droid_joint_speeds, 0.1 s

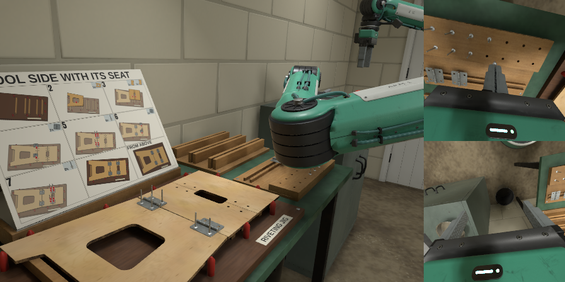R joints 142 64 -119 115 -63 98 -132, 459 -346 319, 0 0 -100, 0 100 0, 110. L joints 70 38 -72 114 77 -101 72, 514 138 71, 0 0 -100, 1 100 0, 1. Torso joints 578. Base. Camera 219 972 338, 56 -78 -27, -81 -59 4

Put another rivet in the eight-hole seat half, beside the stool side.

[0.00, 0.00, 0.00, -0.01, 0.00, 0.00, -0.01, 0.00, -0.05, 0.52, 0.15, 0.08, 0.10, 0.03, -0.44, 1.00, 0.000, 0.000, 0.000, 0.00]
